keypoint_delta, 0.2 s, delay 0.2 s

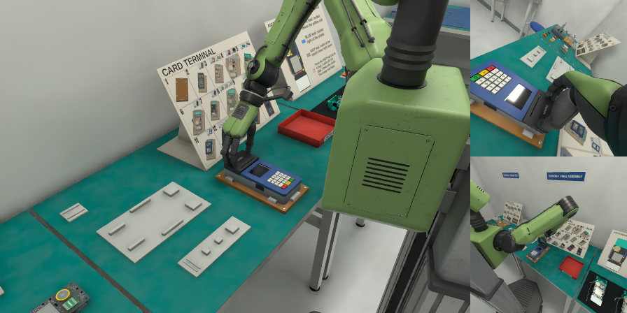R 15 557 809, -1 100 2, -62 1 -79, 53, tips 15 13 125, 24 80 125, 6 80 125, -10 40 66. Base. Camera 1443, 0 57 82, 100 0 0

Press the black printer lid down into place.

R500501499499499499504500506t500500500i500500500m500500500r500500500 B500500500
